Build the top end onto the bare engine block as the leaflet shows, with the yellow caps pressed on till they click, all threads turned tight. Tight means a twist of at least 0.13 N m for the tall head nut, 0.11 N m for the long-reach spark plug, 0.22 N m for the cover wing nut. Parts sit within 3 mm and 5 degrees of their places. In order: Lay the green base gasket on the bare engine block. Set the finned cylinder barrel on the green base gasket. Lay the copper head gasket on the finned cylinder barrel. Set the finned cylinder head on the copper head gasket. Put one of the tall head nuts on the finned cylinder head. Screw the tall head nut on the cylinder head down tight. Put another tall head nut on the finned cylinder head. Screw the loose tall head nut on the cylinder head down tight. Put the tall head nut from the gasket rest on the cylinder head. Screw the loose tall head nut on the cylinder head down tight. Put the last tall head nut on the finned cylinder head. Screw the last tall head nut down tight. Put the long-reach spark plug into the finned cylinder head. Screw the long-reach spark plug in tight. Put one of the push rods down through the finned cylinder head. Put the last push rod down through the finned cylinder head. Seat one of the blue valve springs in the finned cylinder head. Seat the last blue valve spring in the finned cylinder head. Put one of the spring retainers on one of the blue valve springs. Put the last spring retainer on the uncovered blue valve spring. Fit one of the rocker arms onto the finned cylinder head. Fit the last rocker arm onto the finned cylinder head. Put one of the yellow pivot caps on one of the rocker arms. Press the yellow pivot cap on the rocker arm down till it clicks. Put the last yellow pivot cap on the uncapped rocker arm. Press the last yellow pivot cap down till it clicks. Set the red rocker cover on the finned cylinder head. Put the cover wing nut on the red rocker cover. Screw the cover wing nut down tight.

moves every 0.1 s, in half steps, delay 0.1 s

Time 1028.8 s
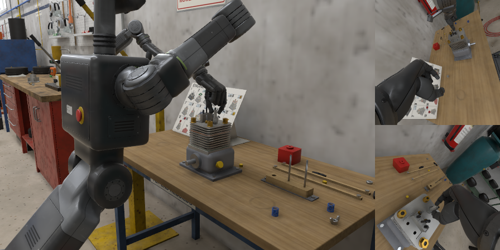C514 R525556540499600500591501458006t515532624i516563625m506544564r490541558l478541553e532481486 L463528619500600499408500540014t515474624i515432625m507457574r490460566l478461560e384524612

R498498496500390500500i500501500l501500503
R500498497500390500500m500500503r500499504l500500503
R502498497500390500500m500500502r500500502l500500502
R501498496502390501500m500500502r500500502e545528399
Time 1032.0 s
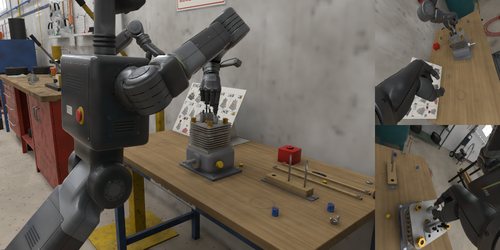C514 R525557540500600500493500400000t515537624i516558626m507545563r490543556l478541551e530487493 L463528619500600499408500540014t515474624i515432625m507457574r490460566l478461560e384524612

Rt502505499i500495499
R501498498t500501500i500499500
R501496498500482500500t500499500i500501500
R500498497500440500500t500498500i500501500e500500500
R498498496500406500500i500502500
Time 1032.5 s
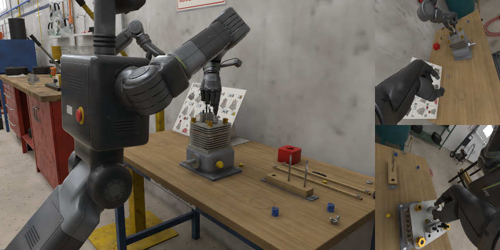C514 R525557540500600500497500400002t514535624i516560626m507545563r490543556l478541551e530486493 L463528619500600499408500540014t515474624i515432625m507457574r490460566l478461560e384524612

R498498496500390500500t500497500i500502500
R498496496500390500500t501496500i500504500m500500502r500498502l500499502e501472476
R498498496500388500500t500496500m500499507r500497504l500498505
R498498496500388500500t500497500i499502499m500500506r500498506l500499504
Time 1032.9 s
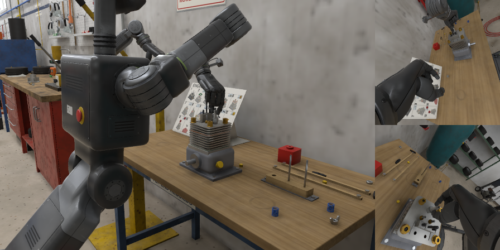C514 R525557540500600500563500422006t515532624i516562626m507545563r490542556l478541551e531484490 L463528619500600499408500540014t515474624i515432625m507457574r490460566l478461560e384524612

R501498496500390500500m500500503
R501496496500390500500m499498504l501500502
R501498496502388501500m499498504r500500502
R500498497502388501500m499500505r500500502
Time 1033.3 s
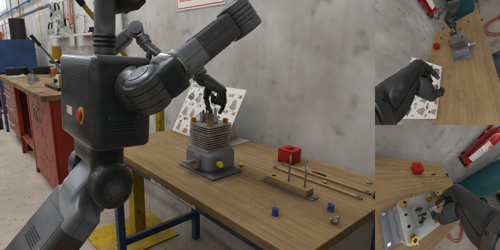C514 R525556540500600499599500489009t515530624i515564625m507544569r490540562l478540556e536480479 L463528619500600499408500539014t515474624i515432625m507457574r490460566l478461560e384524612

R500498497500390500500m500501502r500500502l500500502
R501498496500388500500r500500502
R502500497500390500500m500501501r500500502l500500502
R502500497502394501500t500505500i500496500e530538410
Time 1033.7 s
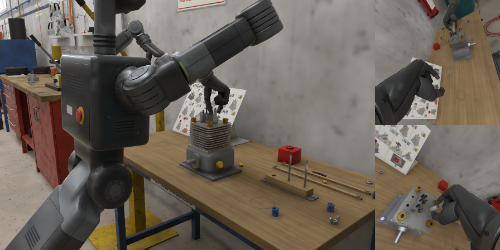C514 R525556540500600499578501563009t515530624i515565625m506543573r490540565l478540558e546485460 L463528619500600499408500540014t515474624i515432625m507457574r490460566l478461560e384524612

R501498498502402501500e517524428
R501496498502414501500t500505500e510518450
R503498500502442501500t500504500i500496500
Ri500496500
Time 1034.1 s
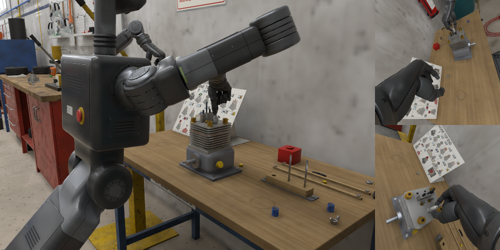C514 R525556540500600499519501598004t515534624i515562625m506544574r490540566l478540559e551491445 L463528619500600499408500540014t515474624i515432625m507457574r490460566l478461560e384524612

R501502498500520500500t501505499i501495499m500500499e493484510
R500500497500558500500t501513495i502488495m500500497r500500497l501500498
R498500496500582500500t502520492i503482492
R498500496500596500500t503517493i503484493m500500497r500500497l501500497
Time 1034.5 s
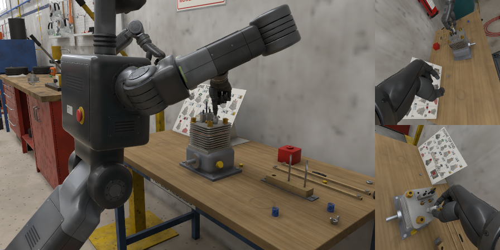C514 R525557540500600499525501597000t515536624i516559625m506544573r490540565l479539559e550489446 L463528619500600499408500540014t515474624i515432625m507457574r490460566l478461560e384524612

R500498497500604500500t504519492i503481492m500500497r500500497e461454588
R500498497498612499500t505516494i503484494m500500497l500500498
R500498497498614499500t505518493i503482493m500500497r500500497l500500498
R498498499501612498500t504515494i502486494m500500497r500500497l500501498e447478600
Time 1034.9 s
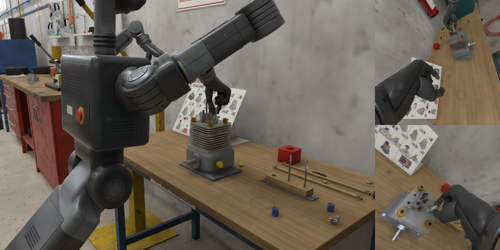C514 R525557540499600499583501556000t514537624i516558624m506544569r490540561l479540556e543480462 L463528619500600499408500540014t515474624i515432625m507457574r490460566l478461560e384525612

R498498499501612498500t504513495i502488495m500500497l500501498
R500498497500612500500t505516494i503486494m500500497r500501497l500501498
R501498498500612500500t505518493i503484494m500500497l500501498
R500498500500612500500t505520492i503482493m500500497e468516566
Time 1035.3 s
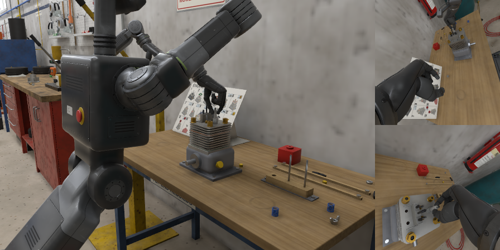C514 R525557540499600500598501482000t514537623i516558624m506544566r490540558l479541553e534478480 L463528619500600499408500540014t515474624i515432625m507457574r490460566l478461560e384525612

R500498500500612500500m500501498r500501499l500501499
R501498498500612500500t506520492
R501498498500612500500r499501499
R501498498500610500500
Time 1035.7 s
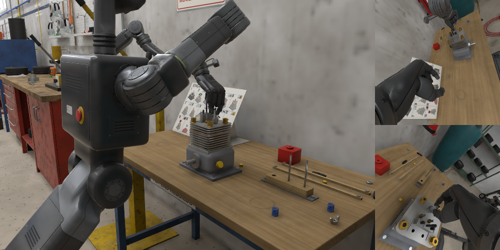C514 R525557540500600500556500417000t513538623i517558625m506545563r490541557l478542551e529483491 L463528619500600499408500540014t515474624i515432625m507457574r490460566l478461560e384524612

R501498498500600500500
R501498498500564500500t507520492r500502499e502510504
hold
hold
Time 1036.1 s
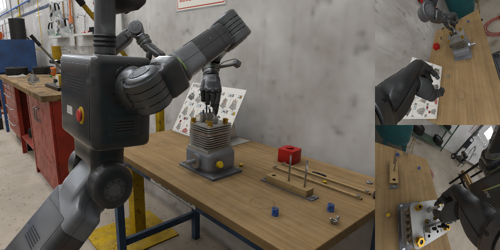C514 R525557540500600500494500400000t513538623i517558625m506545563r490542556l478542551e530488494 L463528619500600499408500540014t515474624i515432625m507457574r490460566l478461560e384524612

hold
Rt507519493
R500496497t504509497i501491497
R500496497501492498500t500499500i500501500
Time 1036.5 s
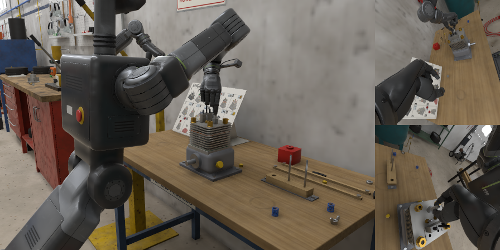C514 R525557541500600500492500400000t513538623i517558625m506545563r490543556l478542551e530487494 L463528619500600499408500539014t515474624i515432625m507457574r490460566l478461560e384524612

R500496497501456498500e497496500
R500496497502416501500t500499500i500501500
R498496496500394500500t500498500i500501500
R499496494500388500500t500497500i500502500
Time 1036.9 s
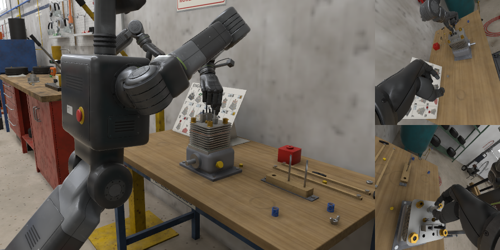C514 R525557541499600500531501405003t513536624i516561625m506545563r490543556l478542551e530486493 L463528619500600499408500540014t515474624i515432625m507457574r490460566l478461560e384524612

R499498494500390500500
R501498496500390500500t501497500m500500502r500499501l500499501e514476458
R500498497500390500500t501497500i499501500m500501504r500499502l500500503
R500498497500388500500m500499505r500498506l500499504e537496438
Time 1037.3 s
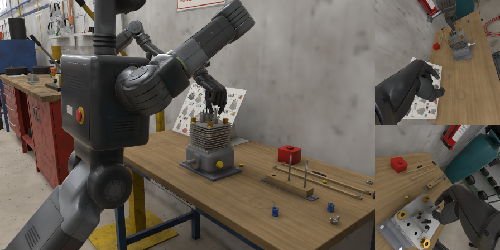C514 R525557540500600500589500454007t514532624i516563625m506545564r490543556l478541552e532482486 L463528619500600499408500540014t515474624i515432625m507457574r490460566l478461560e384525612

R498498496500388500500t501498501i499501500m500498507r500499504l501498506
R501498496500390500500r500498506
R501498496500390500500m500499505r500499505l500500502
R501498496500390500500m500500502l500500502e547526400
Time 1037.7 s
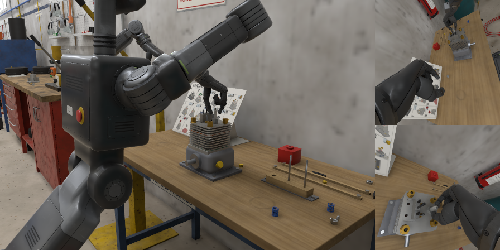C514 R525557540500600499595501530009t515530624i515564625m506543571r490540563l478539558e540482472 L463528619500600499408500540014t515474624i515432625m507457574r490460566l478461560e384525612

R501498496500388500500m500500502r500500502
R502498497502390501500t500504500i500498500r500500501l501499502e537544403
R502500497502400501500t500506500i500496500e524534421
R501498498502408501500i500496500e514524441
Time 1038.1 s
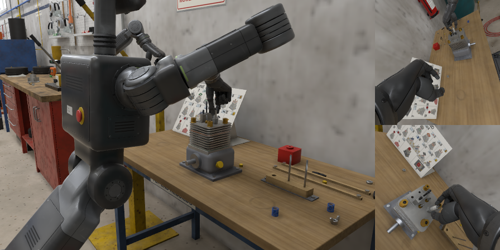C514 R525557540500600499539501592005t515533625i515563625m507543574r490540566l479539560e550490448 L463528619500600499408500539014t515474624i515432625m507457574r490460566l478461560e384524612

R503498500502428501500t500504500i500495500e505510464
R503500500502462501500t500502499i500498499
R501500498500502500500t501509497i501491497m500500499r500500499l500500498
R500500497500544500500t502517493i503485494m500500497r500500497
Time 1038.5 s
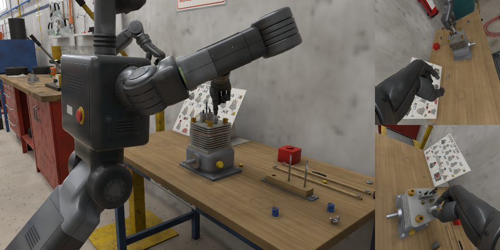C514 R525557540500600500508500600001t515535624i516560625m506543574r490540566l479539560e551491443 L463528619500600499408500539014t515474624i515432625m507457574r490460566l478461560e384525612

R500500497500572500500t503522491i504480492l501500497
R498500496500590500500m500500497r500500497
R497498498500602500500m500500497r500500497l501501497e466454582
R498498499498610499500m500500497r500500497
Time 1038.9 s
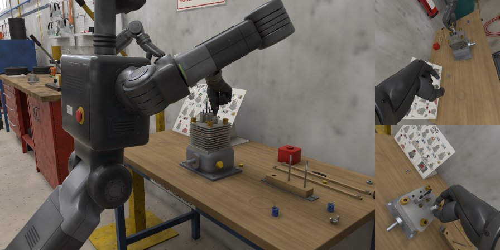C514 R525557540499600500556501583000t513538623i520558625m507543570r490540563l479539557e548486450 L463528619500600499408500540014t515474624i515432625m507457574r490460566l478461560e384524612

R498498499498614499500t507520492m500500497r500500497l500500498
R498498499498612499500t509520492m500500497r500500497l500500498e447472605
R500498497500612497500
R500498497498614499500t511520492m500500497r500501498l500501498
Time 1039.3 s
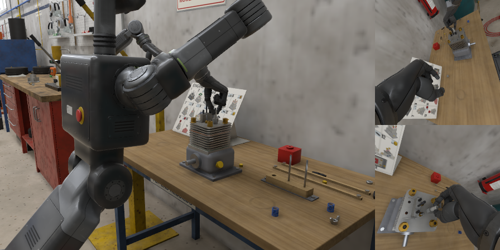C514 R525557540499600500598501519000t510539623i520557625m507543566r490540559l479540554e539479470 L463528619500600499408500540014t515474624i515432625m507457574r490460566l478461560e384524612

R500498497500614500500
R498498499500612500500t512520492m500501498r500501498l500501498e464514568
R500498500500612500500
R500498500500612500500t513520492m500501499r499501499l500501499
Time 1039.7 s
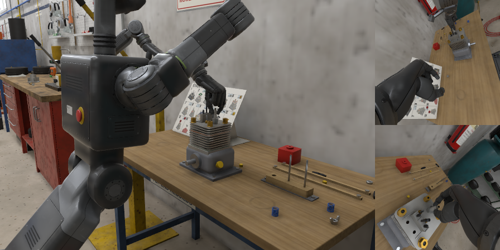C514 R525557540500600500583500444000t511538623i520557625m507544564r490541557l478541552e531480485 L463528619500600499408500540014t515474624i515432625m507457574r490460566l478461560e384525612

R500498500500610500500
R501498498500612500500t514520492r499502500
R503500500502610501500
R503498500502582501500e505514506
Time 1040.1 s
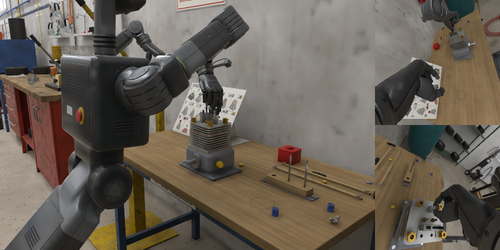C514 R525557540500600500519500402000t511538623i520557625m507545563r490542556l478542551e529485493 L463528619500600499408500540014t515474624i515432625m507457574r490460566l478461560e384525612

R501498498502540501500t515518493i499483493r500501499
hold
Rt515517493i499484493
Rt514516494i499485494
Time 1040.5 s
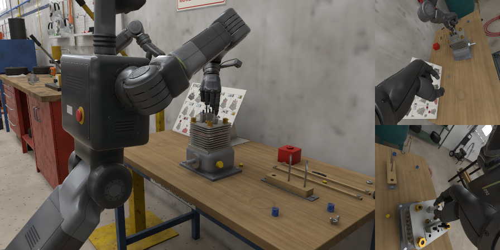C514 R524557540500600500492500400000t511539623i519558625m507545563r490543556l478542551e530487494 L463528619500600499408500540014t515474624i515432625m507457574r490460566l478461560e384524612

R504498498500500500500t509511497i500490496
Rt502503499i501497499
R507496498500488500500t498499500i502501500
R507496498503448500500t498498500i501501500e500496497
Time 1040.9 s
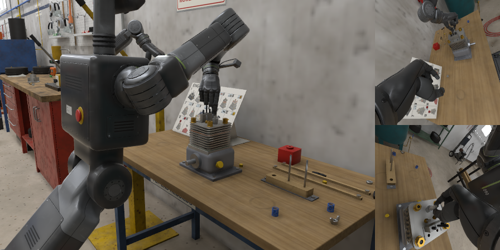C514 R524557541500600500493500400000t512539623i518559625m507545563r490543556l478542551e530487494 L463528619500600499408500539014t515474624i515432625m507457574r490460566l478461560e384524612

R505496496503410500500t500498500i501501500
R501496496500390500500t501498500i501501500
R498496496498388499500t501496500i501503500
R498498496500390500500i500502500
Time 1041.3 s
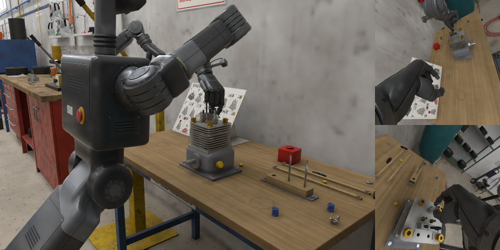C514 R525557540499600500552500414003t511535624i519561625m507545563r490543556l478542551e530485492 L463528619500600499408500540014t515474624i515432625m507457574r490460566l478461560e384525612

R498498496500388500500m500500501r500500501e514472455
R501498496500388500500t502497500i498500500m500499505r500499502l500499501e526484445
R501498496500390500500i497501500m500500506r500498506l501498505
R501500496500390500500t503497501m500500506r500499504l500499504
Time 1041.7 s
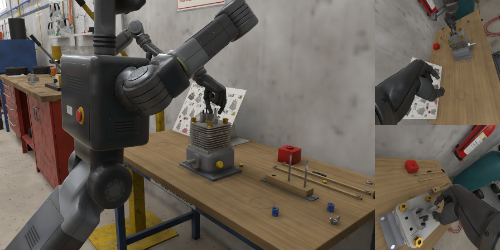C514 R525557540500600500597500476007t512532623i518563625m507544566r490543557l478541552e534480483 L463528619500600499408500540014t515474624i515432625m507457574r490460566l478461560e384525612

R500498497500388500500i498501500m500500506r500498506l500500504
R500498497502390501500i499501500m500499504r500499505l501499504
R501498496502388501500m500499503r500498503l501499504
R501498496500388500500m500500502r500500502e544538398
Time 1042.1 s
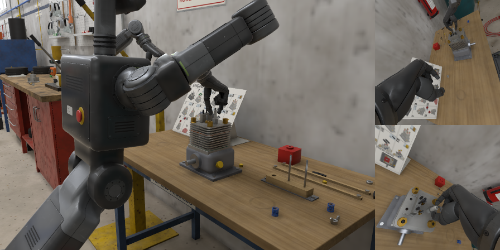C514 R525557540499600499586501551010t514529624i515564625m507543572r490540565l478539558e543483466 L463528619500600499408500540014t515474624i515432625m507457574r490460566l478461560e384525612

R502498497500390500500t500505500i500497500r500500501
R502498497502402501500i500496500e520528423
R501500498502410501500t500505500i500495500
R503498500502436501500t500504500i500495500
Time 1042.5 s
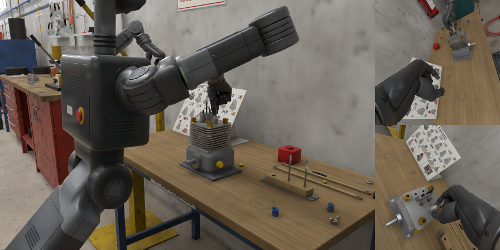C514 R525557540500600499529501596005t515533624i515562626m507544574r490540566l479539559e550490447 L463528619500600499408500539014t515474624i515432625m507457574r490460566l478461560e384525612

R503500500502468501500t501503499i501496499
R502500497500508500500t502510496i502490496m500500498r500500498l500500498
R498500496500542500500t502517493i503484493m500500497r500500497
R498500496500562500500t502519492i503482492m500500497l501500497e483464532
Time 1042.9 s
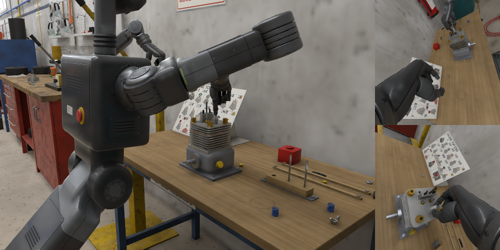C514 R525557540500600499515501599000t515536624i516559625m507544573r490540565l478539558e552493444 L463528619500600499408500539014t515474624i515432625m507457574r490460566l478461560e384525612

R498498496500570500500i503481492m500500497r500500497
R500498497500554500500t504519493m500500497r500500497l501501498
R500498497501528498500t505515495i503484494m500500497l501501498
Rt506514495i502487495m500500497r500500497l500500498
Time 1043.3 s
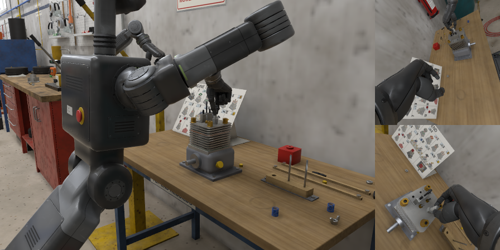C514 R525557540500600500553500585000t512537623i516558624m507544569r490540561l479540555e548487451 L463528619500600499408500539014t515474624i515432625m507457574r490460566l478461560e384525612

Rt506511497i501490497m500500497l500500498
Rt506511497m500500497r500501497l500500498
Rt504508497i501492497r500500499
Rt501503499i501497499m500500501r500500501l500500501
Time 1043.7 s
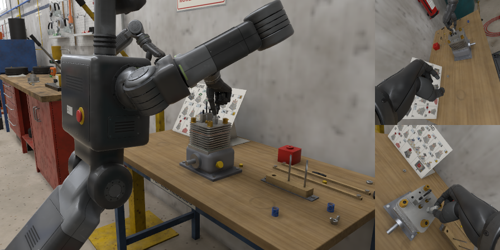C514 R525557540500600500554500584000t513537623i516558625m507544566r490540558l479540553e548487451 L463528619500600499408500540014t515474624i515432625m507457574r490460566l478461560e384525612

Rt499500500i500500499m500500502
Rt500499500i500501500
Rt500498500i500502500
Rt501497500i500502500
Rt500498500i500502500
hold
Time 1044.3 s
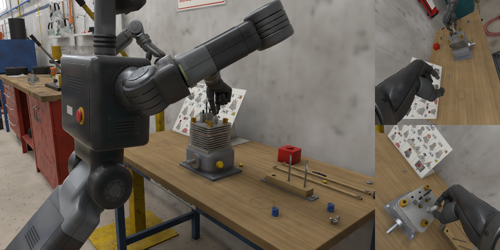C514 R525557540500600500554500584003t512534623i516561625m507544567r490540560l478540554e548487451 L463528619500600499408500540014t515474624i515432625m507457574r490460566l478461560e384525612

Rt501497500m500500502r500500502l500500502
Rt502497500i499501500m499499505r500501503l500500503
Rt502497501i499502501r500500504
Rt502498501r500501503
Rm500500502r500500502l500500502
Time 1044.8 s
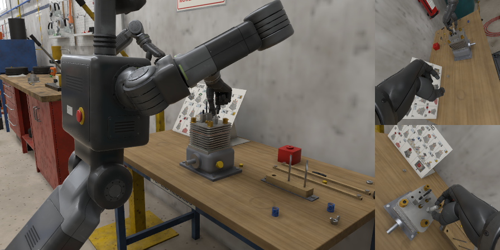C514 R525557540500600500554500584008t514530624i515564625m506543572r490540563l478540557e548487451 L463528619500600499408500540014t515474624i515432625m507457574r490460566l478461560e384525612

Rr500500502
R500488497m500501502
R500474497l501499501
R502456497504504508500t500496500i500504500l501499501
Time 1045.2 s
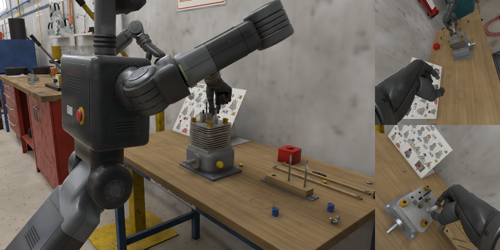C514 R525556540500600500554500584010t515529624i515564626m506543574r490540565l478540559e548487451 L463528619500600499408500539014t515474624i515432625m507457574r490460566l478461560e384525612

R504442495511512518500
R506450492520518527500t500497500
R506474492523520530500
R505506494518516523500e511522468
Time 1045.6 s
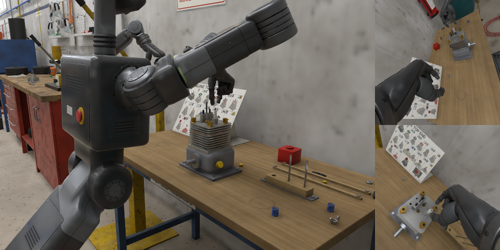C514 R525547540487599510561500579015t515526624i515568626m506544574r490540566l479539559e548486444 L463528619500600499408500540014t515474624i515432625m507457574r490460566l478461560e384525612

R502524497509508512500
R500526497
R500514497
R500502497
